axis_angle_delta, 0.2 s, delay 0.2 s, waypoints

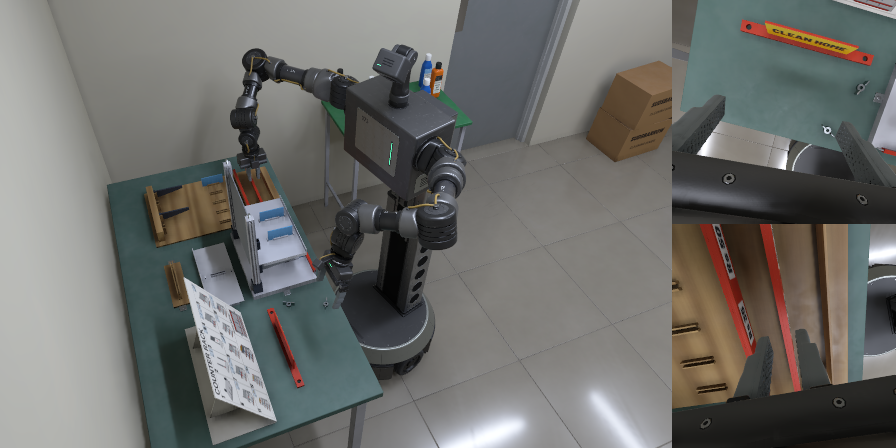R 372 -455 954, 0 0 -100, -98 21 0, 24. L 544 289 1108, 31 0 -95, -22 -97 -7, 110. Base. Camera 1158 1082 2428, -44 -55 -72, -80 60 3

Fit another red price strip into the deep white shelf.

right position: -0.2 -0.3 -2.6; rotation: 0.03 -0.05 -1.00 2.8
left position: 0.0 0.1 0.0; rotation: -0.76 0.41 -0.50 0.2
base: 0.0 0.0 0.0
